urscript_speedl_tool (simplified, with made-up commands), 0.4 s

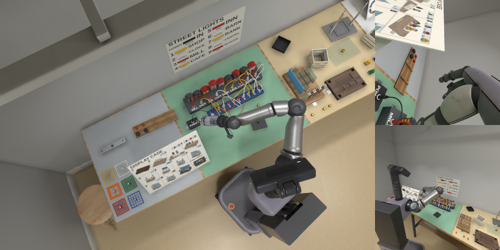R -30 1447 428, -28 86 43, -96 -25 -12, 61, tips 13 -11 103, 13 89 104, 5 36 62, -8 34 55. Base. Camera 1687, -9 96 27, 100 9 0

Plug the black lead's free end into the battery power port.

speedl(in_tool([0.034, -0.065, -0.034, 0.00, 0.21, 0.00]), a=5)
rq_move(65)
set_thumb([0.000, 0.000, 0.000])
set_index([0.000, 0.000, 0.000])
set_middle([0.000, 0.000, 0.000])
set_ring([0.000, 0.000, 0.000])
set_base([0.000, 0.000, 0.000])
